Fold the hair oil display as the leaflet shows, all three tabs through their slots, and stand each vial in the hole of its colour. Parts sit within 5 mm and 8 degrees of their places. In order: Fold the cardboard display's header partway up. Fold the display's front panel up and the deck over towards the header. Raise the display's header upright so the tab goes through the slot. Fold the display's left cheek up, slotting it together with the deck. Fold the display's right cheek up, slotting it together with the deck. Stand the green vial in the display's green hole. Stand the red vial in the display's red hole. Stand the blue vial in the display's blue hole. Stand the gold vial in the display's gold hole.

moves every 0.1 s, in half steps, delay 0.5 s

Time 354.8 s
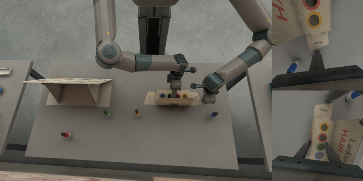C568 R541744342499597477496477403064e462650355 L590752334514599500504500600000e647670385

L495488503
L495482503
L495478503
L491470502501500504500
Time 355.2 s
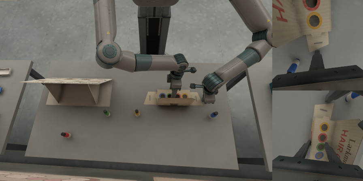C568 R541744342499597476496476403064e462650355 L590752334515599499503500600000e646670385

L487462501500500508500
L481458501500500515500
L477456502501500521500
L470458502502500525500
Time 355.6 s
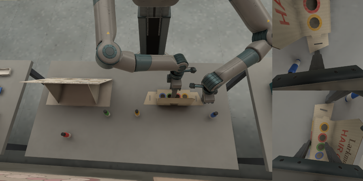C568 R541744342499597476496476403064e462650355 L589751334515599499504500600000e646670384

L464462503500500529500
L456470503500500529500
L453476504500500529500
L451482504500502525500
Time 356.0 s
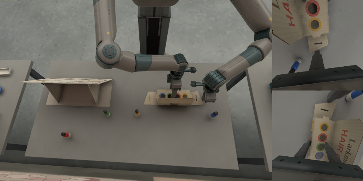C568 R541744342499597476496476403064e462650355 L587745334510600500503500600000e649667385

L451488504501502519500
L456494503501500513500
L460500504
L466504503
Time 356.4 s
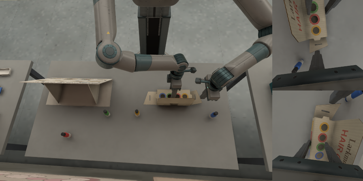C568 R541744342499597476496476403064e462650355 L583740334496600500503500600000e651665387

L472506503500500500500
L481508501
L487510501
hold
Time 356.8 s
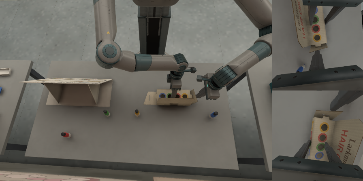C568 R541744342499597476496476403064e462650355 L576736335484599500504500600000e652665388

hold
L498510501
hold
hold
